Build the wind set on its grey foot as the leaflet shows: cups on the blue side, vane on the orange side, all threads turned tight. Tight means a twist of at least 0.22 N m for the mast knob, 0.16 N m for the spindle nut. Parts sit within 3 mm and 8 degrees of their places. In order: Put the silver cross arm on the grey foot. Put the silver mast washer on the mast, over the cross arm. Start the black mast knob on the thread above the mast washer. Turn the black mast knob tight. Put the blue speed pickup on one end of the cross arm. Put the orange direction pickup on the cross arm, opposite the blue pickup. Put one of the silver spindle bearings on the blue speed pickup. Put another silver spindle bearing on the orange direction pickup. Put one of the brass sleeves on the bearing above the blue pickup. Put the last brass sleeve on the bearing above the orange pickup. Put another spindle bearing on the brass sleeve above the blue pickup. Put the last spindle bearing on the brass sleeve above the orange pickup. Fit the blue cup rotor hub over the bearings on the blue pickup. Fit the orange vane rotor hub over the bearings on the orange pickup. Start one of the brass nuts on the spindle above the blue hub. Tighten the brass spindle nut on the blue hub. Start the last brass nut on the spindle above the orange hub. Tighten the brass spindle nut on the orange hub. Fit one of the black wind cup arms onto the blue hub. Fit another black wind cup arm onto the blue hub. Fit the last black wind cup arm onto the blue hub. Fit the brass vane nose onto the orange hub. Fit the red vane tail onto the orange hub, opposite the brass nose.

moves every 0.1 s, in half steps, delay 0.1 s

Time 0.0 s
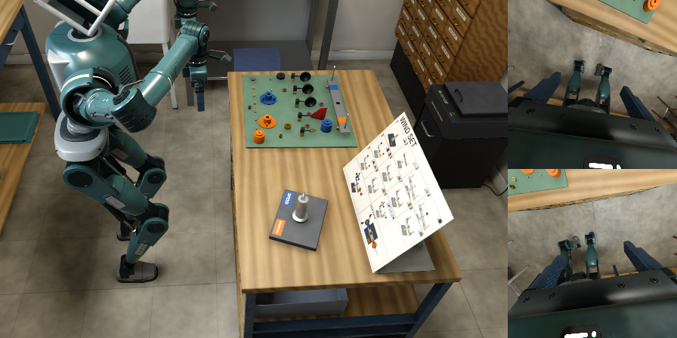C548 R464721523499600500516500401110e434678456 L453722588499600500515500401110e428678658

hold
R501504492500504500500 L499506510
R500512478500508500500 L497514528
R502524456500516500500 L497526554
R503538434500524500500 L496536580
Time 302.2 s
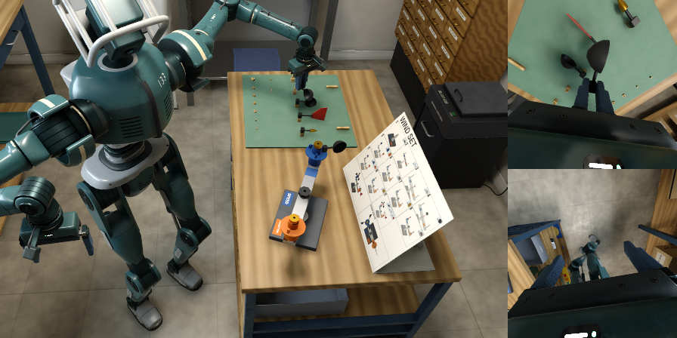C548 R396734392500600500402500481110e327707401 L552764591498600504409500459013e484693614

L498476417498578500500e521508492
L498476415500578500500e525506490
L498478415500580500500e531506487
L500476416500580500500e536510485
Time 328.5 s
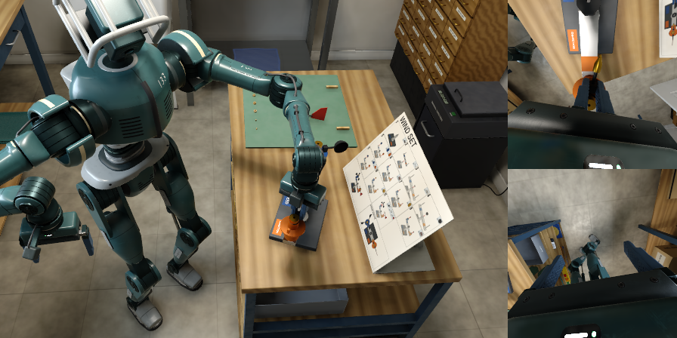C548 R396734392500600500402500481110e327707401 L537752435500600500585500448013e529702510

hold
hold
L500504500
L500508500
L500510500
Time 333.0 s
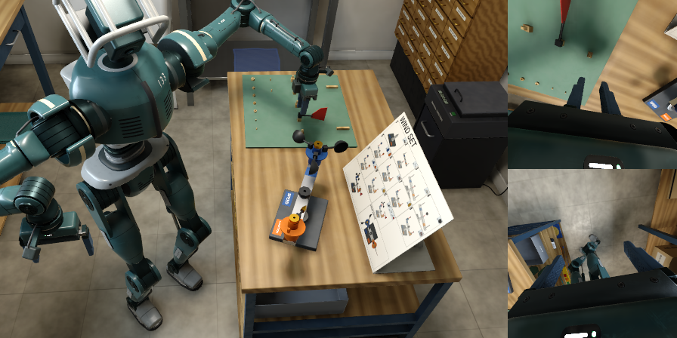C548 R396734392500600500402500481110e327707401 L551765563495600499517500401028e495695609

L509564593500516500500
L511560588500516500500
L507550569502512500500
L505534549502508500500
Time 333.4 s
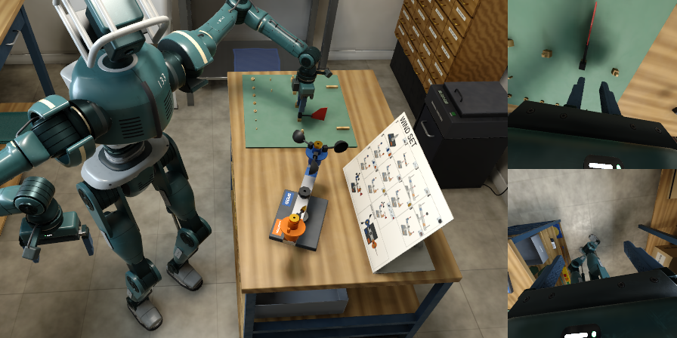C548 R396734392500600500402500481110e327707401 L552777581494600499506499400028e492693610

L502516524
L501504508
L500500500
hold
L500502500
L504514498
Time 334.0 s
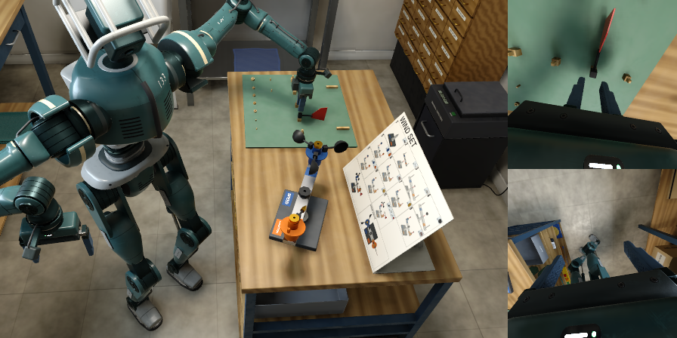C548 R396734392500600500402500481110e327707401 L553779584495600500505500400028e492693610

L508526499500502500500
L510540499
L506546501
L504538500
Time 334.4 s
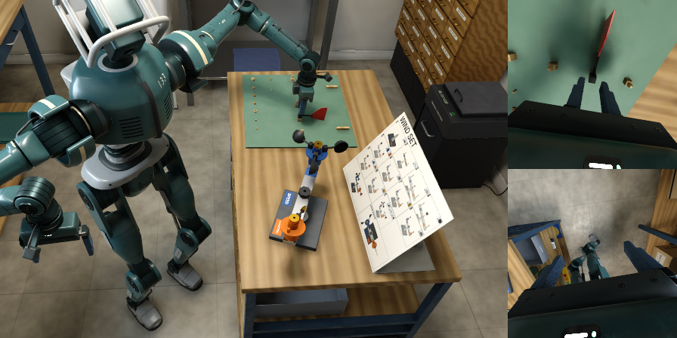C548 R396734392500600500402500481110e327707401 L554786584494600500504500400028e496695608

L502524498
L500512498
hold
hold
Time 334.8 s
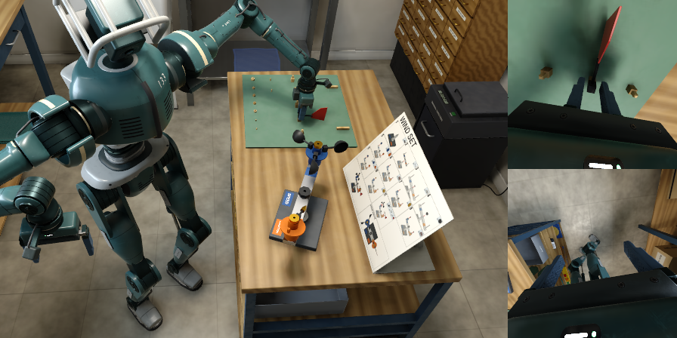C548 R396734392500600500402500481110e327707401 L554790584494600500504500400028e498695607

L500500502500500500472
hold
L500500500
hold
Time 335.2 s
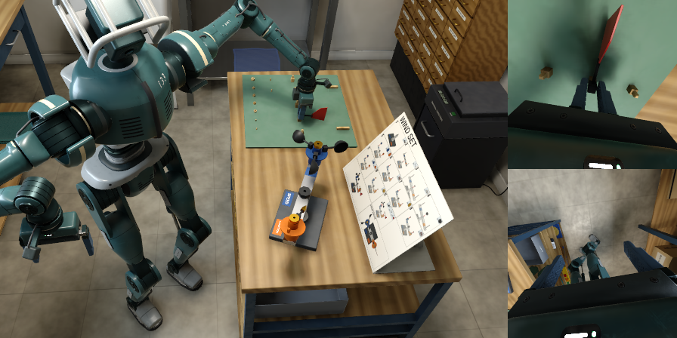C548 R396734392500600500402500481110e327707401 L554790584494600500504500400014e498695607

hold
hold
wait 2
L500480500
L500456496500502500500
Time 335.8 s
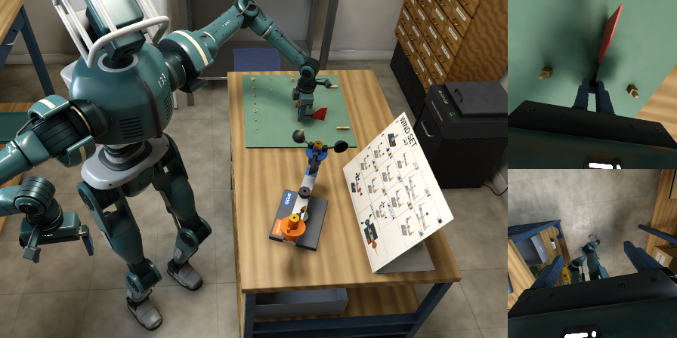C548 R396734392500600500402500481110e327707401 L554789584494600500504500400013e497695607

L496436476500510500500e477498514
L491428451500520500500
L489426429500528498500
L486430416500532500500
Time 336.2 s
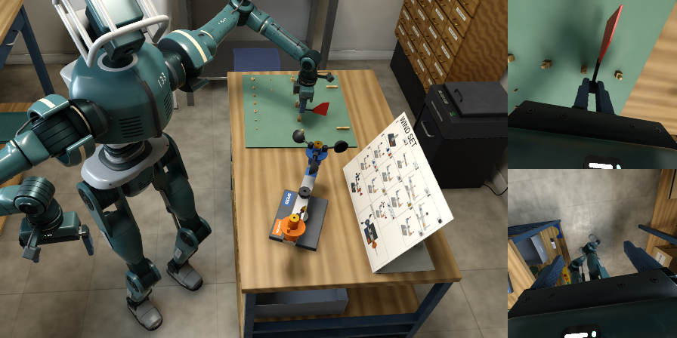C548 R396734392500600500402500481110e327707401 L553775575495600500491500400013e494694609

L485430410500536500500
L485432410500536500500
L485432410500536500500
L485432410500536500500
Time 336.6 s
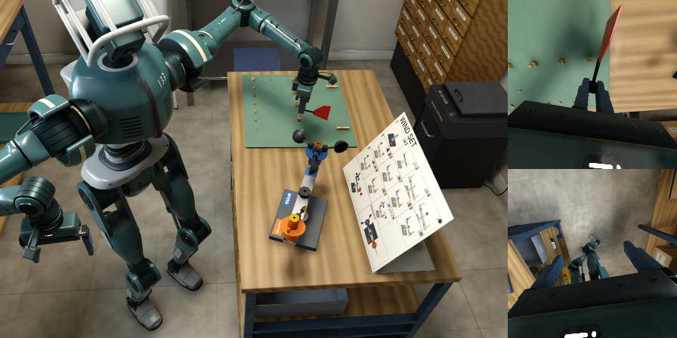C548 R396734392500600500402500481110e327707401 L550760556496600502466500406013e498695607

L485432410500536500500
L487432410498536500500
L487432408498536500500
L485434408500536500500
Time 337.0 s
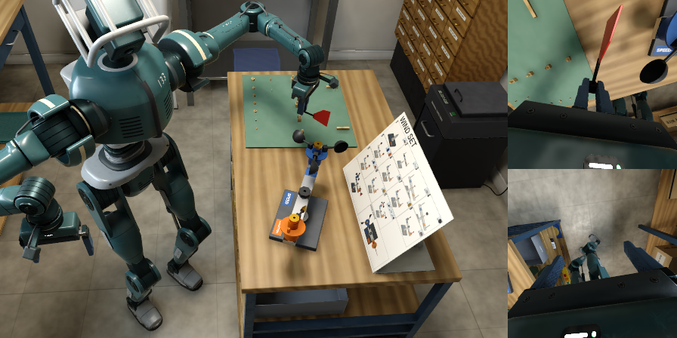C548 R396734392500600500402500481110e327707401 L547746537497600502442500418013e509697600

L483444406500536500500
L484454402500538500500
L486470402498540500500
Re500498500 L486482402498540500500e552498423
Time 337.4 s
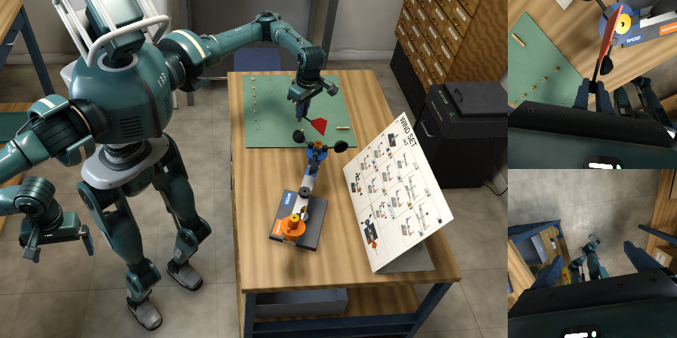C548 R396734392500600500402500481110e327707401 L544736517498600503422500437013e522698585

L484492402498538500500e546496420
L484496400498538498500e543498416
L484500400498540498500e537500413
L486502402500540500500
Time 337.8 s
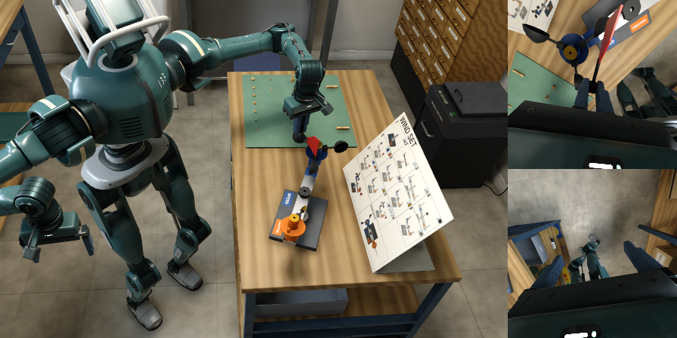C548 R396734392500600500402500481110e327707401 L540735496499600502408500462013e531698567

L486500402498538500500
L484500402498538500500
L484500402498540498500
L486500400498540498500
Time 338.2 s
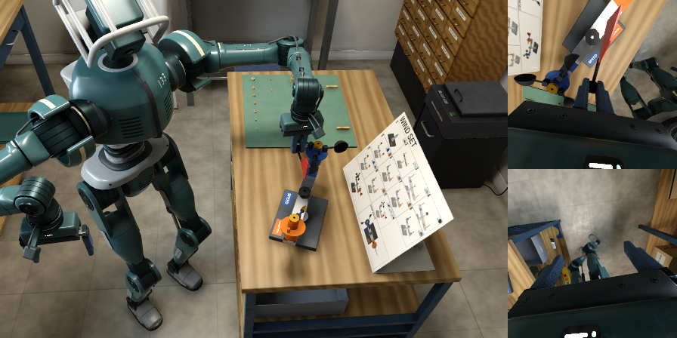C548 R396734392500600500402500481110e327707401 L537735476500600502401500490013e535698548

L486498400498540500500
L484498402498538500500
L484502402498538498500e489488408
L484504400498538498500
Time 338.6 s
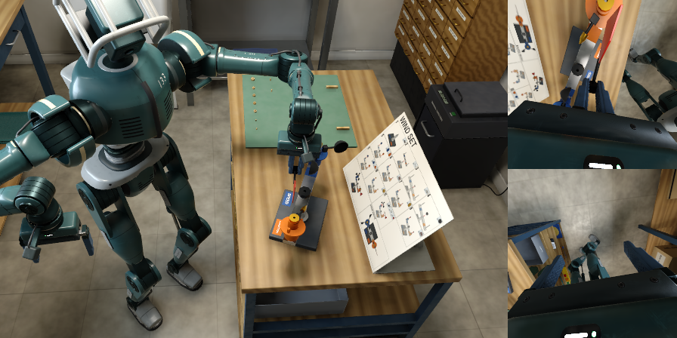C548 R396734392500600500402500481110e327707401 L534735455500600502402500518013e534697527

L485510394498540500500
L483518392498538500500
L483526392498536500500
L484532398498532500500
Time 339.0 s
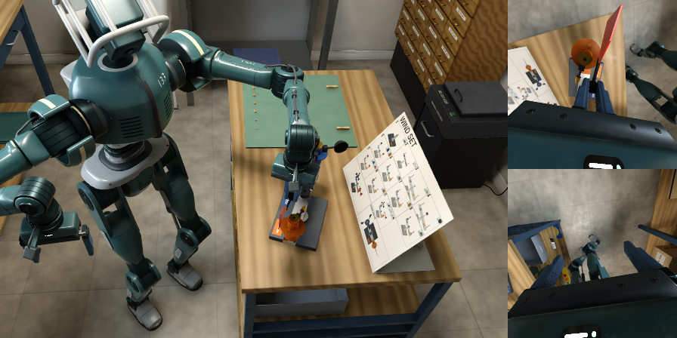C548 R396734392500600500402500481110e327707401 L530738433500600501410500544013e527696506

L488534422498520500500
L493534451
L498522478
hold
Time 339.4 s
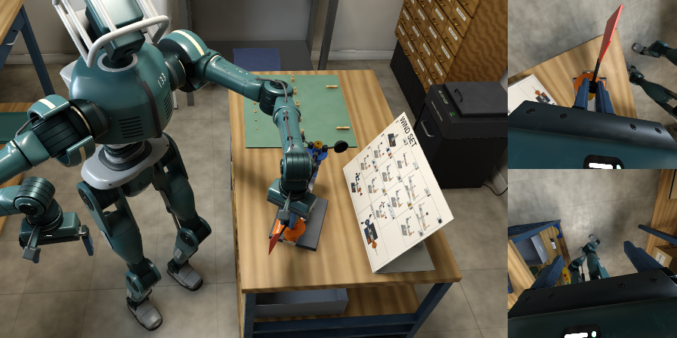C548 R396734392500600500402500481110e327707401 L528744421500600500415500552013e521698495

hold
hold
L504506502
L507510507
L509514509
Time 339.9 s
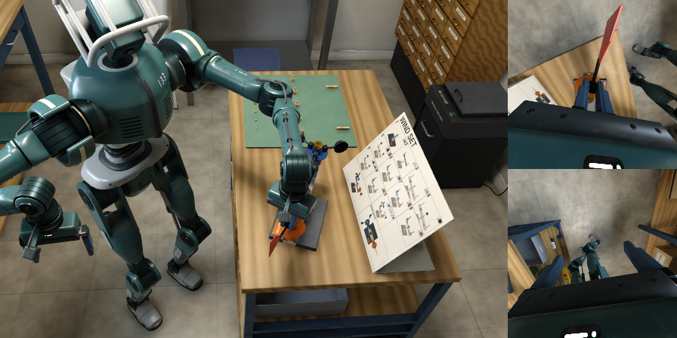C548 R396734392500600500402500481110e327707401 L529745421500600500415500552013e521699496

L507514509
L503514506
L502512504
L500512500
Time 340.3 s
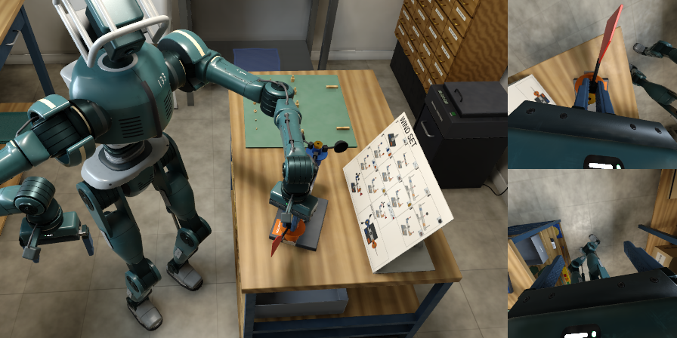C548 R396734392500600500402500481110e327707401 L530748423500600500415500552013e522700497

L500514500
L500514500
L500512500
L500508500
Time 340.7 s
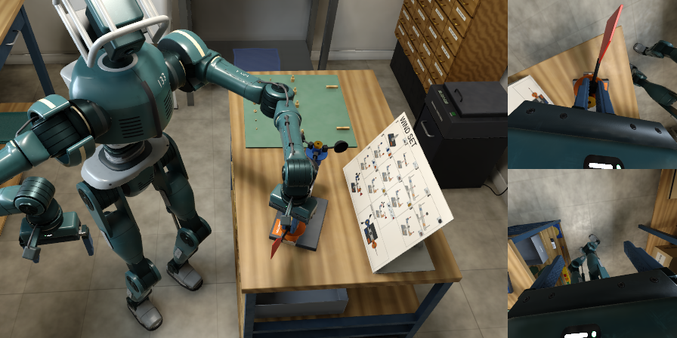C548 R396734392500600500402500481110e327707401 L530750423500600500415500552013e522702497

hold
hold
hold
L500506500
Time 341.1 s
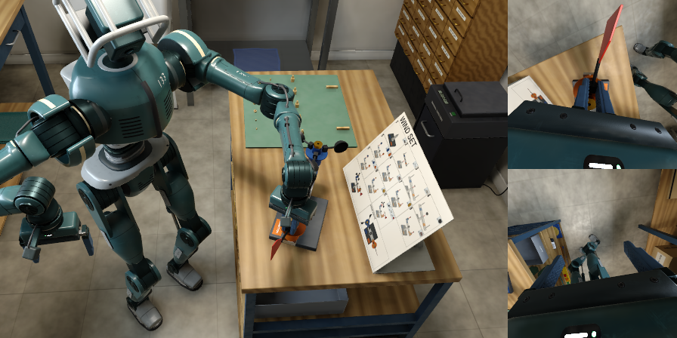C548 R396734392500600500402500481110e327707401 L530751423500600500415500552013e522702497

L502512500
L502512500500496500500
L502508500500490500500e500498498
Re502506498 L504506498500482500500e500492502
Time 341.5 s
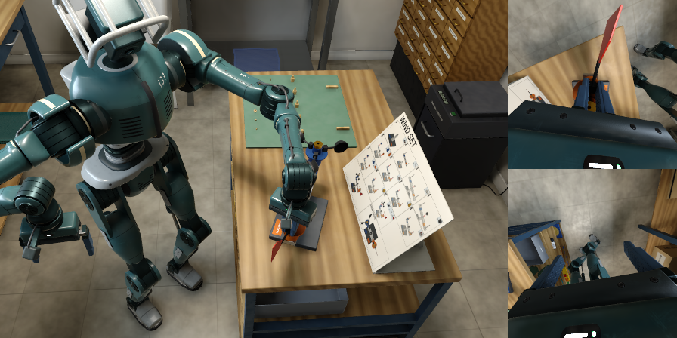C548 R396734392500600500402500481110e327707401 L530753423500600500413500549013e522703497

L506502499500474500500
L506500499500474500500
L506500499500480500500
L504500498500488500500
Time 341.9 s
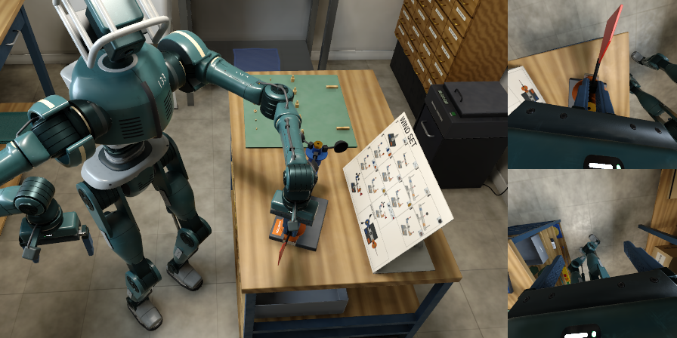C548 R396734392500600500402500481110e327708401 L531754422500600500406500534013e522702497

L502500500500496500512
hold
hold
hold
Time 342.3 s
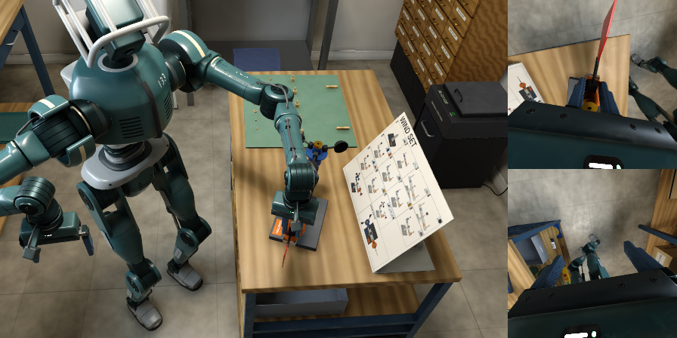C548 R396734392500600500402500481110e327708401 L532754422500600500405500532025e522702497

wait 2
L500482500
L500460500
L498436500
L496422502
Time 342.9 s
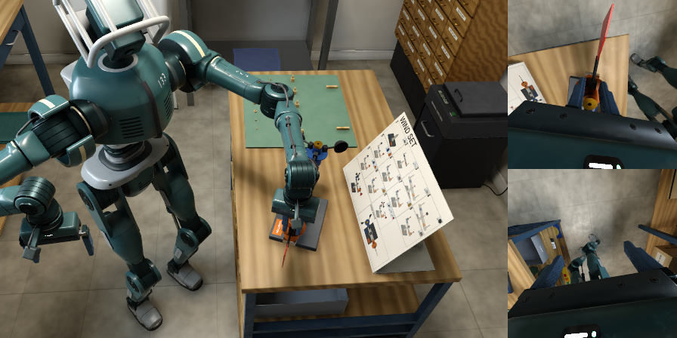C548 R396734392500600500402500481110e327708401 L532748422500600500405500532025e522699497

L485420505
L467432509500500500535
L436460518
L411484525
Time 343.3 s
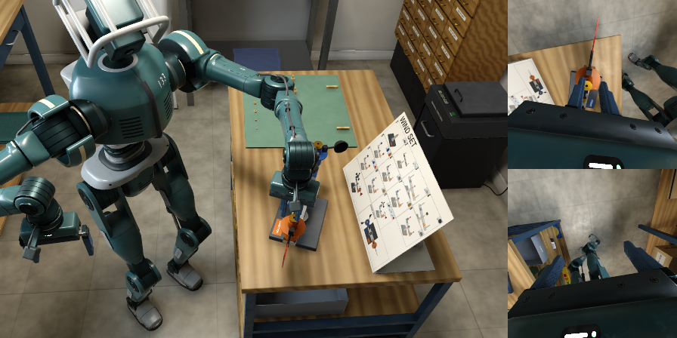C548 R396734392500600500402500481110e327708401 L527733424500600500405500532035e523693498

L397498528e511504515
L395500528e507496511
L395502528e503482508
L399502526e498484500
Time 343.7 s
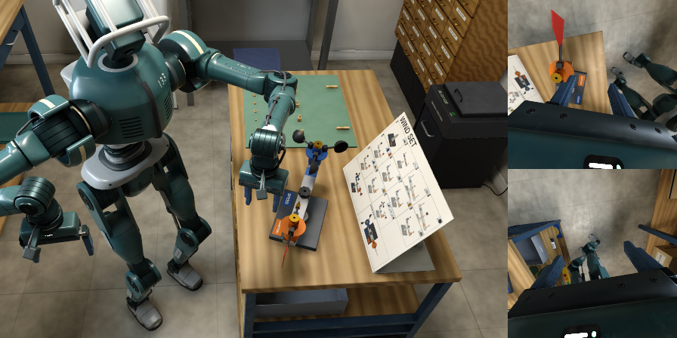C548 R396734392500600500402500481110e327707401 L506732429501600499405501532060e524692501

L419502522e496494496
L444502515e495498491
L471502507
hold
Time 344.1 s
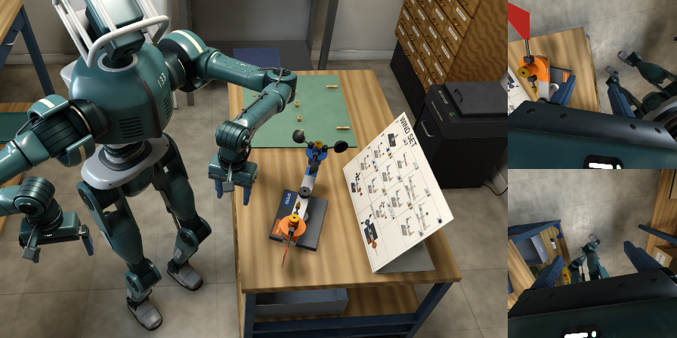C548 R396734392500600500402500481110e327708401 L491733434501600500405501532060e524691500

hold
hold
hold
hold
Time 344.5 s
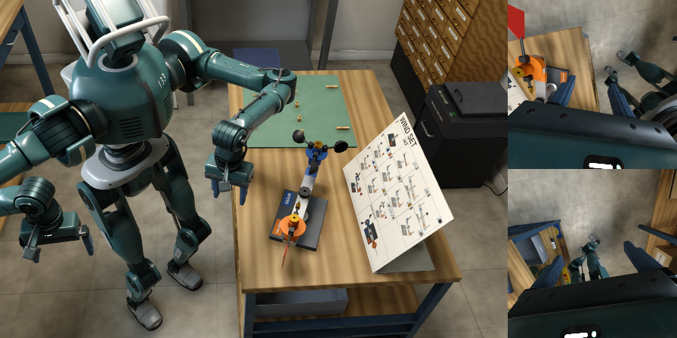C548 R396734392500600500402500481110e327708401 L491732434500600500405501532060e524691500

hold
hold
hold
hold
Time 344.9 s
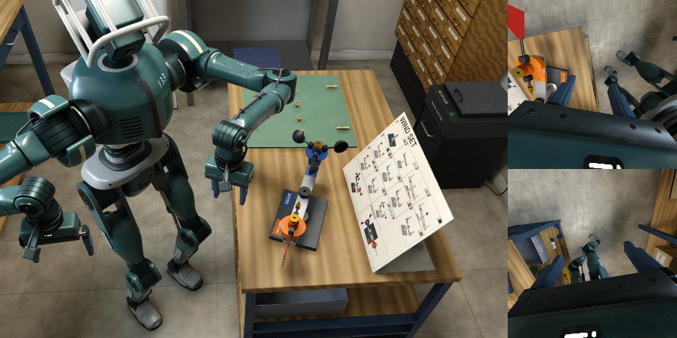C548 R396734392500600500402500481110e327708401 L491732434500600500405500532060e524691500

done
